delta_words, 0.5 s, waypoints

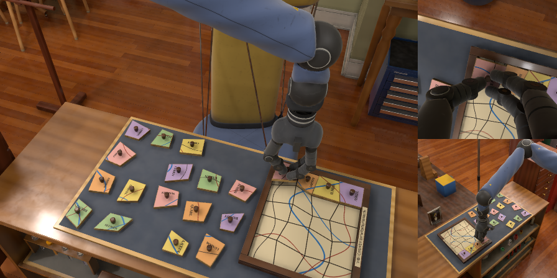R 198 782 615, 0 100 0, 99 0 -16, 0, tips 0 -13 175, 15 13 178, -15 7 176. Base. Camera 1646, 0 74 68, 100 0 0

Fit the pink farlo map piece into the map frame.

R right 1 down 5 ccw 2 open 1t500500501i500497499m500504502 B500500500
